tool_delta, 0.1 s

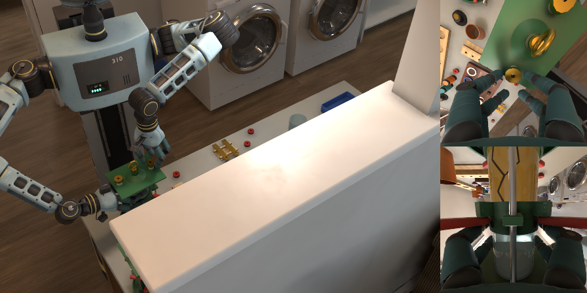R -280 1188 989, 81 21 54, -56 0 83, 68, tips 19 -42 131, 19 43 131, -19 38 131, -19 -38 131. L -225 1099 1039, 0 100 0, -91 0 42, 32, tips 18 23 131, 19 -25 131, -19 -15 129, -19 15 129. Base. Camera 1343, -1 71 70, 100 2 0

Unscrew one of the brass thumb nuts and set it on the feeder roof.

R500500500500500500485t500533493i503451483m503453482r503546484 L504489500500500574501t500501500i500500499m500492501r500507501 B500500500
